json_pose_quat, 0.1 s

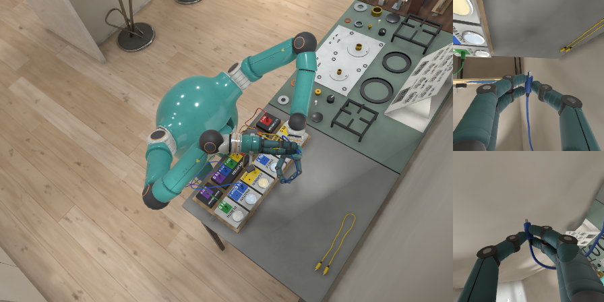R 563 -17 591, 73 67 -14, -34 18 -92, 3, tips 0 -11 145, 12 9 146, -12 10 146. L 506 36 180, 43 -74 -52, 89 43 14, 6, tips 0 12 144, 12 -11 145, -12 -12 145. Base. Camera 864 -398 1475, -43 24 -87, 68 72 -13
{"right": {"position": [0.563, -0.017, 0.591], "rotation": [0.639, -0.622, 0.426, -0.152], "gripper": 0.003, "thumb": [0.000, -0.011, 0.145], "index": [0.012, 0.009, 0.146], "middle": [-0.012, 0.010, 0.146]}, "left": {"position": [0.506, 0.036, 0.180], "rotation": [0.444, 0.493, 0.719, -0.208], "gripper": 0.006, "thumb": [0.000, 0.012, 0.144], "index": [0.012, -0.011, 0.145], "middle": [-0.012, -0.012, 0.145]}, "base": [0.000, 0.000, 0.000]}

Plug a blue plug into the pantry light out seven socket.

{"right": {"position": [0.564, -0.018, 0.615], "rotation": [0.644, -0.624, 0.408, -0.175], "gripper": 0.000, "thumb": [0.000, 0.005, 0.137], "index": [0.012, -0.002, 0.141], "middle": [-0.012, -0.002, 0.141]}, "left": {"position": [0.504, 0.026, 0.158], "rotation": [0.417, 0.443, 0.758, -0.236], "gripper": 0.000, "thumb": [0.000, -0.001, 0.138], "index": [0.012, -0.001, 0.141], "middle": [-0.012, -0.001, 0.141]}}
